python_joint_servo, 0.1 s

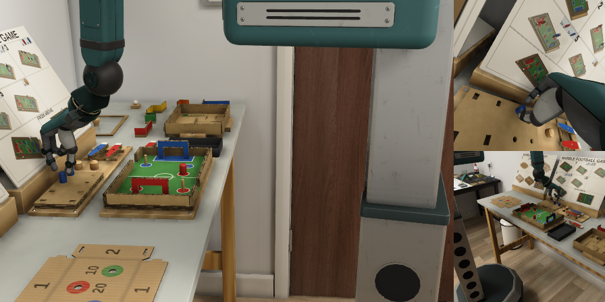R joints 11 74 101 -35 0, 584 -87 55, 5 -1 -100, 98 -19 5, 11, tips 15 28 124, 16 66 125, 6 43 74. Torso joints 844. Base. Camera -63 850 463, 27 -90 -33, -96 -28 -2
arm.servo_j([0.194, 1.287, 1.762, -0.608, 0.002])
arm.gripper.move(0.011)
arm.move_thumb(0.015, 0.028, 0.124)
arm.move_index(0.016, 0.066, 0.125)
arm.move_middle(0.006, 0.043, 0.074)
torso.move(0.844)
base.move(0.000, 0.000, 0.000)

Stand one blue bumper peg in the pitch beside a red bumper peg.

arm.servo_j([0.195, 1.314, 1.742, -0.615, 0.001])
arm.move_thumb(0.015, 0.029, 0.124)
arm.move_index(0.016, 0.065, 0.125)
arm.move_middle(0.006, 0.044, 0.074)
